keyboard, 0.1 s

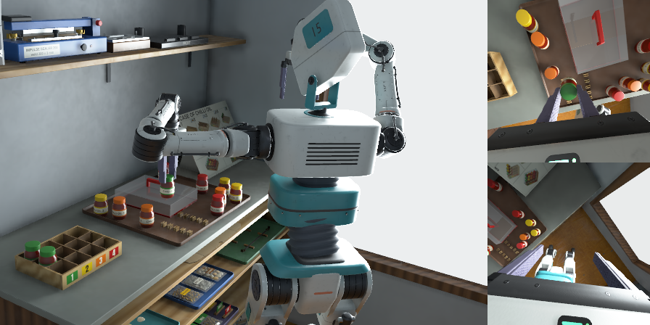R 244 401 1963, 0 100 0, 97 0 24, 128. L -211 651 1654, 0 100 1, 55 -1 83, 40. Base. Camera 1679, 3 33 94, 100 -8 0

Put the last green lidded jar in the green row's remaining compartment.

L> a12 s21 e2 x40
